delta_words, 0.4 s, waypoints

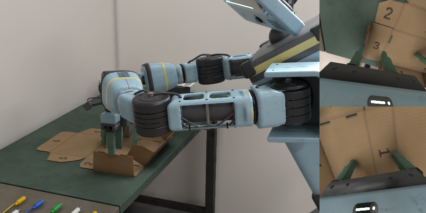R -147 663 1659, -10 95 -29, -95 0 32, 105. L -142 603 1474, -1 100 -6, 30 7 95, 51. Base. Camera 680, 0 30 95, 100 1 0

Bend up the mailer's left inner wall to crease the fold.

R left 1 down 9 near 1 tipaway 0 open 1 L left 18 up 2 near 8 tipaway 4 tipleft 1 close 1 B500500500
